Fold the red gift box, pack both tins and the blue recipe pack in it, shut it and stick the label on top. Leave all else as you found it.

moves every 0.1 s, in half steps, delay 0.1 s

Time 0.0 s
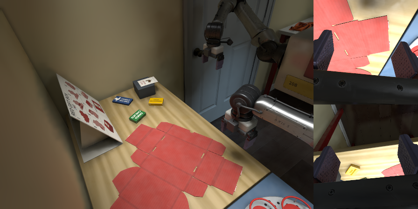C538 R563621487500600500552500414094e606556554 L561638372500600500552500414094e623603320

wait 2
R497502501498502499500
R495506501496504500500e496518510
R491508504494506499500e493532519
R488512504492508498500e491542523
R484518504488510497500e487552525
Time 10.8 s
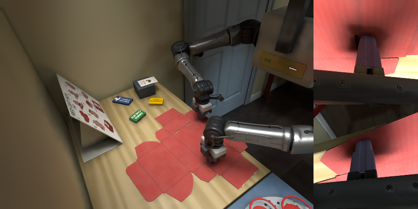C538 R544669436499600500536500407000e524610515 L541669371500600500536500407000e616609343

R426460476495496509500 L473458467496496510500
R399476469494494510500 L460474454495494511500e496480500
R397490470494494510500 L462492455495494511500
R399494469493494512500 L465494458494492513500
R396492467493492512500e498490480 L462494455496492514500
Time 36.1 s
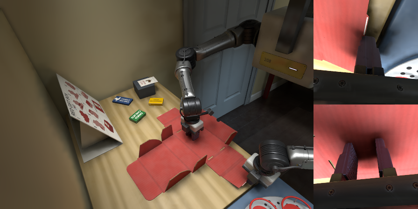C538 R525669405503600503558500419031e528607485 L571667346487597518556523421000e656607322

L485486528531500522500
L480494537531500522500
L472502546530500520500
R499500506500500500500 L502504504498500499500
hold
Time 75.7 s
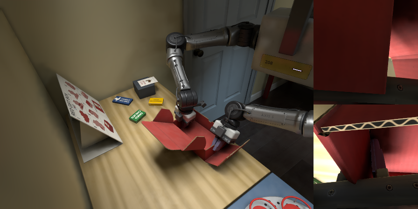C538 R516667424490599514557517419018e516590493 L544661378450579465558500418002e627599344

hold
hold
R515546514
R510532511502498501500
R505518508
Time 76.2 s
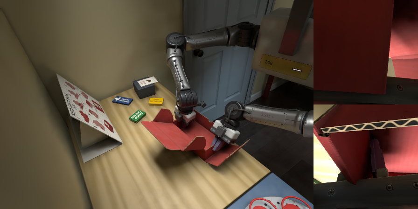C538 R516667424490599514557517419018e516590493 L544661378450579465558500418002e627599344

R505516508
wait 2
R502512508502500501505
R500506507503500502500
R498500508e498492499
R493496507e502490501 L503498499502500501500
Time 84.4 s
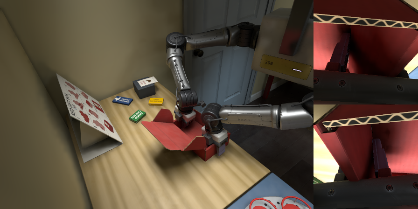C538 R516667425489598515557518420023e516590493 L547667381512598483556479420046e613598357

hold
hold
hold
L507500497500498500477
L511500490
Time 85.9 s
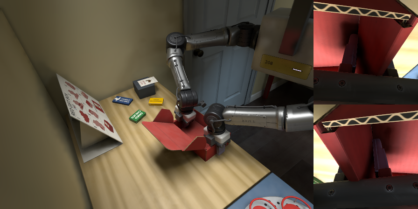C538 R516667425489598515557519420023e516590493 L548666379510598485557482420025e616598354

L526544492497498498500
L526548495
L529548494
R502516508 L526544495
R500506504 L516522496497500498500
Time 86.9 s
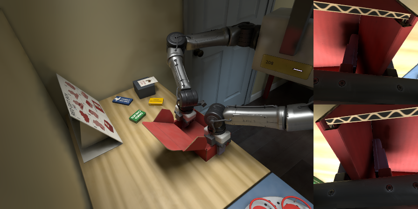C538 R516666424489598514557518420023e516589493 L548666379510598485557482420023e615597354

hold
L502502497498500499489
R499504502
R501508503 L502500497
R501510503
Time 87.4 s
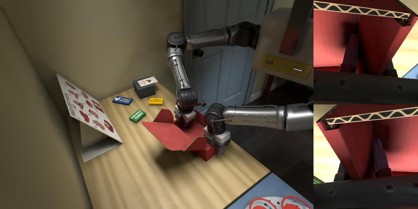C538 R516666424489598514557518420023e516590493 L548666379510598485557482420017e615597354

R502512504 L502500497
R504514505
R505516503 L502500497497500498500
hold
hold
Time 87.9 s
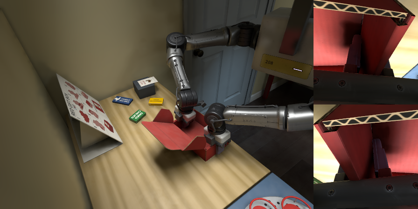C538 R516667424490598514557517420023e516590493 L548665379510599486557483420016e616597354

L504502498
hold
L505502496495500497510
L506504494495500497506
L508506491
L508508491
L508508491
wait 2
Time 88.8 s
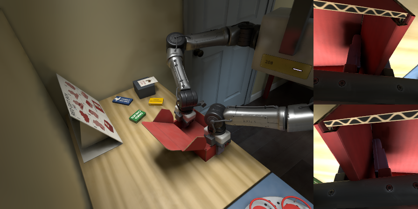C538 R516667424490598514557518420023e516590493 L548666379510599486557483420017e616598354

L506504494497500498500
hold
hold
L509512496497500498500
L513520498
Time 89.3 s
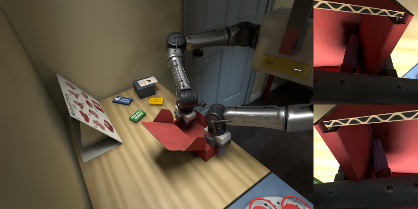C538 R516667424490598514557518420023e516590493 L548666378510598485557482420023e616597354

L515528498
L520534498
L522538499
L522540502
L522542502
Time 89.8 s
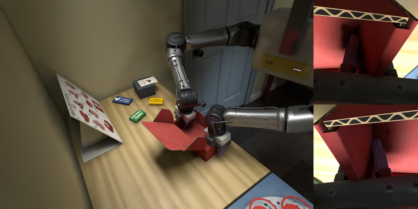C538 R516667424490598514557518420023e516590493 L549667378510598486557482420023e616599353

L525544501
hold
L522538502
R502504504 L513516501497500498500
R502496501 L503494502498500499500
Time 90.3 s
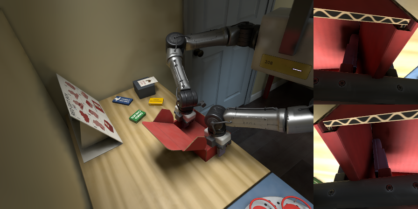C538 R516667424489598514557518420023e516590493 L549667378510598486557482420023e616599354

R502494501 L500492500
L498494499
hold
hold
hold
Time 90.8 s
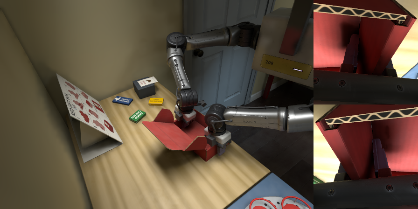C538 R516666424490598514557518420023e516590493 L549666379511598485557482420022e616598354

R500496500500500500540 L499500502502500501540e504492498
R498490499500500500540 L497498501504500505540
R498486499500500500540 L497496501504500505540
R500480500498500499540e500482504 L499490502507500504540e500500496
R503450499490500494540 L499456506514500508540e521482478
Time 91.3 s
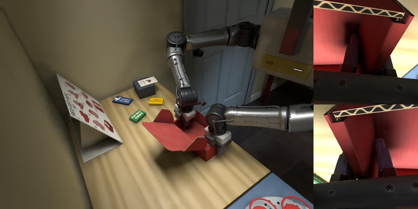C538 R516663424490598514557517420045e516588494 L548665379508599488558486420031e617597353

R498420499482500487535 L498418503519504514540e531462465
R481420507481496486500 L498410499519518519540
R460438520484494488500 L500424496518534520535
R440474534491492492500 L504458493512548519500
R428498541497490498500e501502540 L506484490505558519500
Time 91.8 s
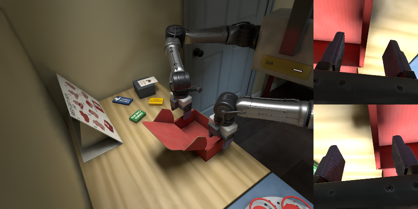C538 R508646428500600500561500421080e515583507 L548646378492600504539507408070e626590343

R424512545500488500500e502502532 L507498488503562518500
R421512545500488500500 L507500488503562518500
R421512545500488500500 L507498488502562520500
R421512545500490500500 L509496489502562520500e531512479
R422512544500490500500 L509498489502562520500e530510481
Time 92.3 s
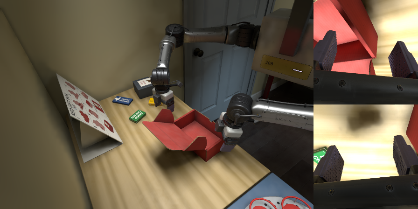C538 R488649440501600500569499428080e516585515 L550645376479597515481511402084e635594337

R422512544500488500500 L509498489502562520500
R424512545501488503500 L509498489502564520500
R424510545501490503500 L509496489502564520500
R422510544500490500500 L509498489500562519500
R426510541500490500500 L508496491501558517500
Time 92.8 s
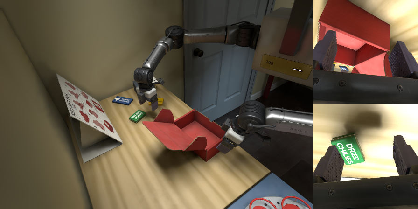C538 R469652451500600500575500434080e515589515 L553644373475592529434505425084e642599333

R454508526500492500500 L506498494502538513500
hold
hold
hold
hold
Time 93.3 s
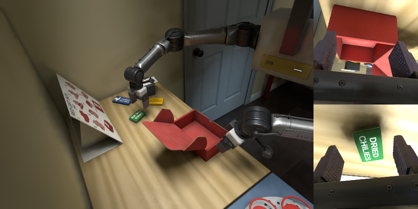C538 R461653455501600500578499438080e515590514 L554644372475590535419500442084e644600333

hold
R498500499 L498500499
R497498498 L496498500
hold
hold
hold
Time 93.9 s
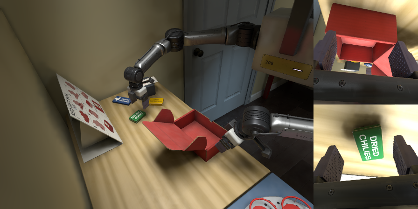C538 R461653455501600500578499438080e515590513 L553644372475590535419500442084e643600333

R482528472500498500500e497510451
R466554449500496500500
R472568450500496500500
R485566475
R495548497
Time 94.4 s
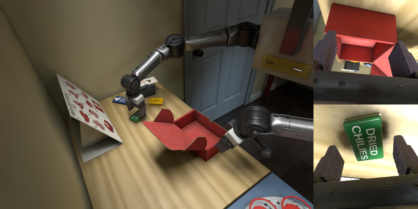C538 R456664446501600499580499440080e516598497 L553644371475590534419500442084e643600333

R497524501501500503500
hold
hold
hold
L500500500
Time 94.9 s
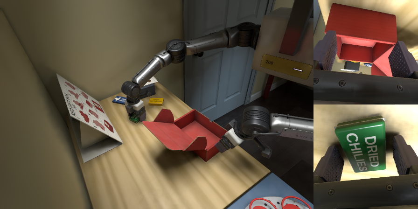C538 R455668446500600500580500440080e516600496 L553644372475590535419500442084e643600333

R500500500500500500472
hold
hold
hold
hold
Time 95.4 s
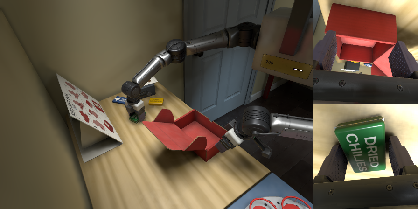C538 R455668446500600500580500440059e516600496 L553644372475590535419500442084e643600333

hold
R500494500
R500464500
R503430499500500500496
R518414497500502500500
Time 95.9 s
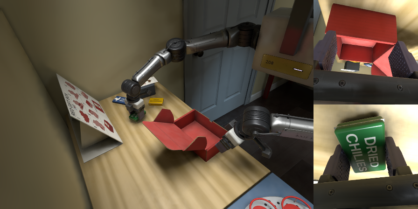C538 R455661446500600500580500440056e515596499 L553644372475590535419500442084e643600333

R539420493e497446543 Le500502500
R568442488500506500500e499450551
R589466484499508497500
R600480482499508497500
R603484481501508498500
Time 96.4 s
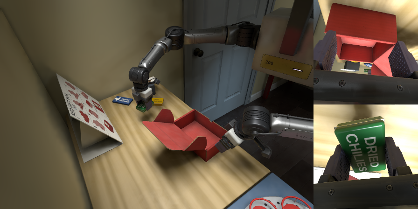C538 R474647443500600500577500436056e515585512 L553644372475590535419500442084e643600333

R604486479500508500500
R605488477498508499500e503484518
R604490475499510497500e501484505 Le498490499
R601490468501510498500e500488493
R595492455501510498500e498490473
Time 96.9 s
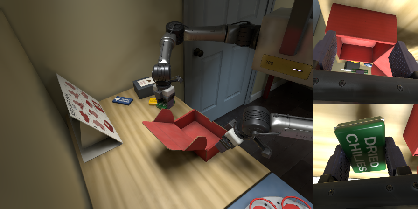C538 R503643436499600500570500429056e516582516 L553644372475590535419500442084e643599333

R588496444500508500500e497490451
R579498431500508500500e497494435
R571498422498510499500e499494425
R564504415499510497500e503496410
R559506412500508500500
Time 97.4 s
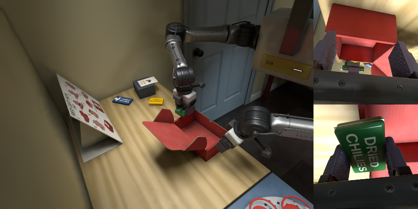C538 R521643418500600500565500424056e516580498 L553644372475590535419500442084e643599333

R557506411500508500500
R556504412500508500500
R556504412498508499500
R553504417498508499500e525500417
R534504448
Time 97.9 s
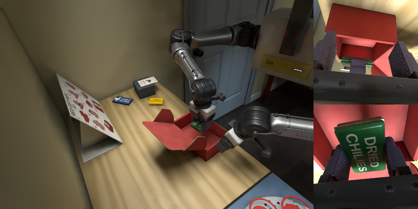C538 R537645393500600500558500419056e521581474 L553644372475590535419500442084e643599333

R511500481
R499500502
hold
hold
hold
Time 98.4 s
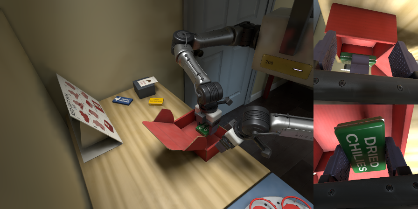C538 R538645393500600499558499419056e522581471 L553644372475590535419500442084e643599333

R500540500
R499578502
R502590501
R501576498
R498558499
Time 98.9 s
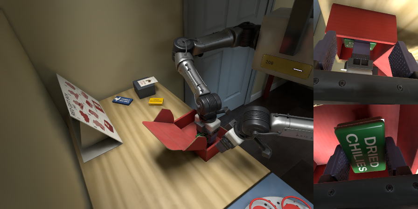C538 R538661393500600500558500419056e522591469 L553644372475590535419500442084e643599333

R500540500e504516490
R500522500
R500510500
hold
hold
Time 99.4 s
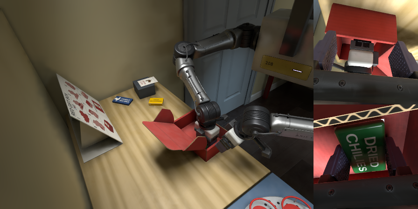C538 R538668393500600499558499419056e522593468 L553644372475590535419500442084e643600333

hold
R500502500500500500521
hold
hold
hold
hold
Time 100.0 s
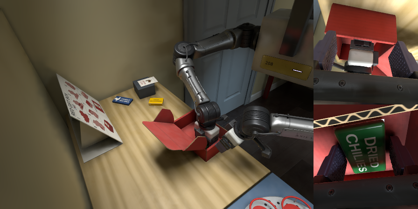C538 R538668393500600500558499419077e522593468 L553644372475590535419500442084e643600333

hold
R500492500
R500454500
R497414501
R491396511500504500500
R484404526502508501500e492440533
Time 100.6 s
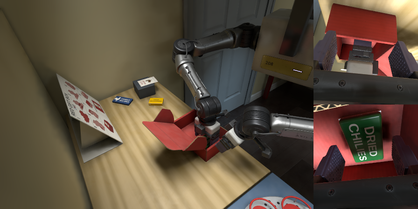C538 R537653393500600499557499418077e521586471 L553644372475590535419500442084e643600333

R468436553500514500500
R451470576500520500500
R442490591501524498500
R441494593501526498500e484494596
R442496591500526500500e489494594
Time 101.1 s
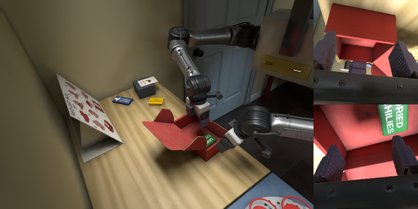C538 R526644410500600499544499410077e516580492 L553644372475590535419500442084e643600333

R441498593502526501500e494498595
R441500593502526501500e498504595
R444504592500526500500e503506591
R445508593500526500500e508510591
R447512594500526500500e512508587
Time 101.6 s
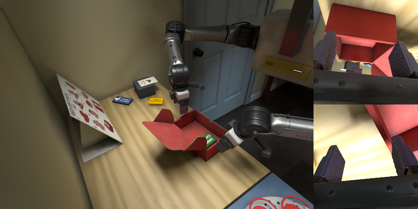C538 R511644435500600499521499402077e516581517 L553644372475590535419500442084e643600333

R449518595500526500500
R452520595500524500500
R454524594503524499500
R453526596503526499500
R453526596500526500500
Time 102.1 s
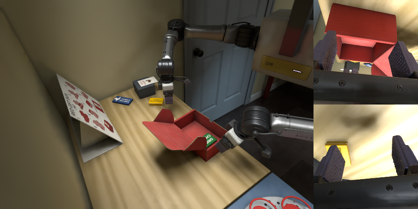C538 R498649460500600500498500400077e521585538 L553644372475590535419500442084e643600333

R457524589499524502500e526508561
R473514556502514501500e515500533
R490504517e506502513
R498500499500500500500e500502500
hold
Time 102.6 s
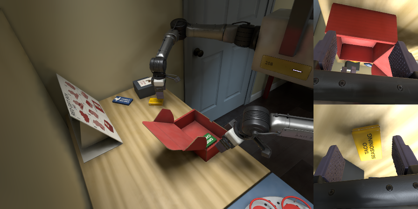C538 R491653475500600500484500401077e525587547 L553644372475590535419500442084e643600333

hold
R468528506500500500504e492492483
R439556512e484504469
R447568510e485514470
R474566505
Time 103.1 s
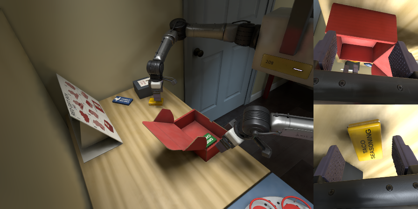C538 R483660477500600500484500401081e523588542 L553644372475590535419500442084e643599333

R492546502
R497524501
hold
hold
hold
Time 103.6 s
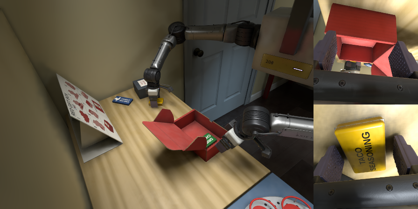C538 R481668477500600500484500401081e522590540 L553644372475590535419500442084e643599333

R502500501500500500472
R500500500
hold
hold
hold
hold
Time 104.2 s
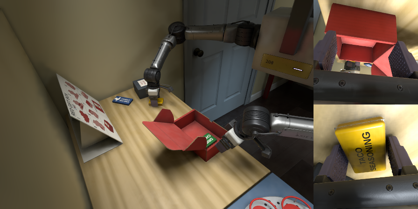C538 R481668477500600500484500401057e522590540 L553644372475590535419500442084e643599333

R500494500
R501464498
R502432497500498500496
R509416485500494500500
R520422468500490500500
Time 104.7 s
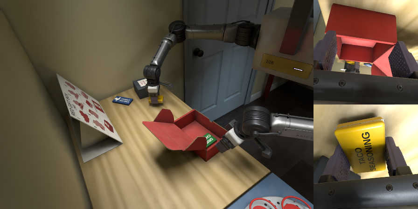C538 R481659477500600500485500401056e523587542 L553644372475590535419500442084e643599333

R537446443500482500500e492478479
R549470424500476500500e484478457
R557486415500472500500
R557492415500472500500
R557494415500472500500
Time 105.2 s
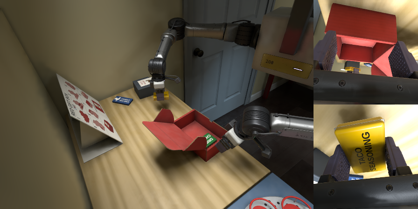C538 R494648457499600500507500400056e519582532 L553644372475590535419500442084e643599333

R558494413500472500500e483486431
R558494413500472500500
R557492415500472500500
R557494415499472497500
R557494415499472497500
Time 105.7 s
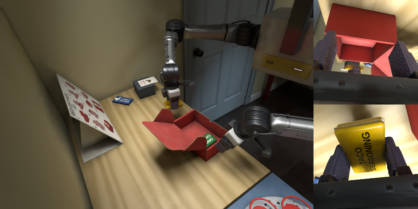C538 R509647434500600500533500405056e516580513 L553644372475590535419500442084e643599333

R558494413500470500500e498488415
R556492412499470502500
R555492414500472500500
R552494422500474500500
R535496451498484499500
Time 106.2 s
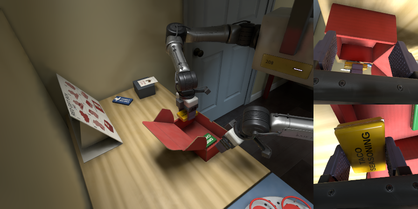C538 R523645414500600500554500416056e517579490 L553644372475590535419500442084e643599333

R513498482
R499500502500500500500
hold
R500506500
R498538499
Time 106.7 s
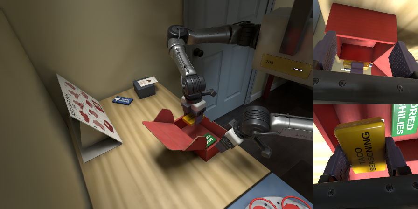C538 R526645410500600500558500419056e517579488 L553644372475590535419500442084e643599333

R500574500e499532490
R500586500e500536484
R500578500
R500558500
R499540502
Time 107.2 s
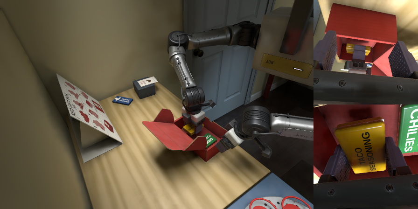C538 R526664409500600500558500419056e517589485 L553644372475590535419500442084e643599333

R500522500
R500512500
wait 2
R500500500
hold
R500500500500500500521
hold
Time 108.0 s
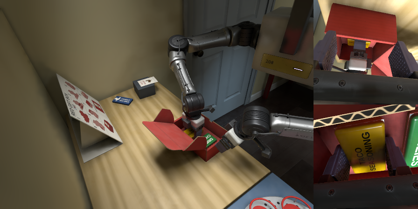C538 R526668409500600500558500419056e517591485 L553644372475590535419500442084e643599333

hold
hold
hold
hold
R500492500
